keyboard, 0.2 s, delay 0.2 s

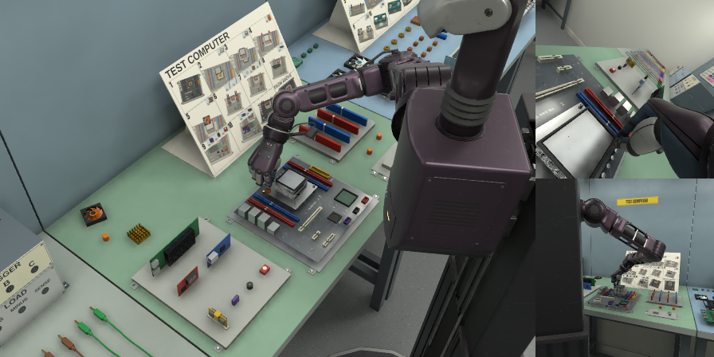R 6 994 941, -1 100 1, -51 0 -86, 0, tips 12 33 105, 14 41 105, 6 37 58, -8 35 51, -18 34 46. Base. Camera 1043, 0 72 70, 100 0 0

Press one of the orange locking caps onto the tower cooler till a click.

> a16 r7 w5 e5 z17 thumb 0 -2 0 index 0 3 -1 ring 0 0 1
